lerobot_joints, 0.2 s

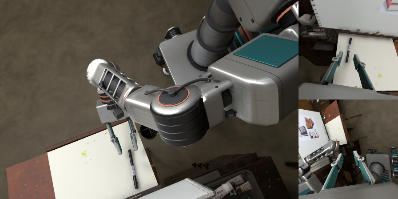R joints 70 47 -49 116 -108 94 42, 493 -116 1175, 10 66 -74, -5 -74 -67, 40. L joints 99 12 -135 89 -139 119 117, 552 331 928, 7 79 -60, 99 -12 -4, 42. Torso joints 362. Camera 490 405 1788, -8 -22 -97, -93 36 -1
{"right_j1.pos": 70.2, "right_j2.pos": 46.9, "right_j3.pos": -49.1, "right_j4.pos": 115.7, "right_j5.pos": -107.9, "right_j6.pos": 94.1, "right_j7.pos": 42.2, "right_grip.pos": 28, "left_j1.pos": 98.6, "left_j2.pos": 12.4, "left_j3.pos": -135.4, "left_j4.pos": 88.8, "left_j5.pos": -139.2, "left_j6.pos": 118.7, "left_j7.pos": 117.2, "left_grip.pos": 29, "t1.pos": 362.2}

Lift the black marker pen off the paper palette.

{"right_j1.pos": 70.1, "right_j2.pos": 46.9, "right_j3.pos": -49.1, "right_j4.pos": 115.7, "right_j5.pos": -107.9, "right_j6.pos": 94.1, "right_j7.pos": 42.2, "right_grip.pos": 28, "left_j1.pos": 97.6, "left_j2.pos": 13.0, "left_j3.pos": -135.7, "left_j4.pos": 88.1, "left_j5.pos": -139.8, "left_j6.pos": 117.7, "left_j7.pos": 117.5, "left_grip.pos": 17, "t1.pos": 362.2}
